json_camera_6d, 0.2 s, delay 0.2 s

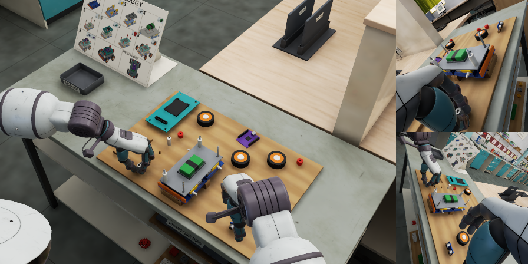R 89 201 1072, 1 69 72, -12 -72 68, 85, tips 21 6 153, 34 110 155, 9 111 155. L -190 112 1414, 5 68 73, -99 16 -7, 2, tips 21 -45 153, 34 -67 155, 8 -70 154. Base. Camera 1905, 0 -69 -72
{"right": {"position": [0.089, 0.201, 1.072], "rotation": [-0.993, 0.091, -0.075, -0.118, -0.719, 0.685], "gripper": 0.085, "thumb": [0.021, 0.006, 0.153], "index": [0.034, 0.110, 0.155], "middle": [0.009, 0.111, 0.155]}, "left": {"position": [-0.190, 0.112, 1.414], "rotation": [0.163, 0.715, -0.680, -0.985, 0.156, -0.072], "gripper": 0.002, "thumb": [0.021, -0.045, 0.153], "index": [0.034, -0.067, 0.155], "middle": [0.008, -0.070, 0.154]}, "base": [0.000, 0.000, 0.000]}

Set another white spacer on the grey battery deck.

{"right": {"position": [0.089, 0.201, 1.072], "rotation": [-0.993, 0.091, -0.075, -0.118, -0.719, 0.685], "gripper": 0.084, "thumb": [0.022, 0.006, 0.153], "index": [0.034, 0.111, 0.154], "middle": [0.009, 0.111, 0.154]}, "left": {"position": [-0.190, 0.093, 1.394], "rotation": [0.163, 0.715, -0.680, -0.985, 0.156, -0.072], "gripper": 0.000, "thumb": [0.022, -0.053, 0.151], "index": [0.033, -0.062, 0.153], "middle": [0.008, -0.068, 0.153]}, "base": [0.000, 0.000, 0.000]}
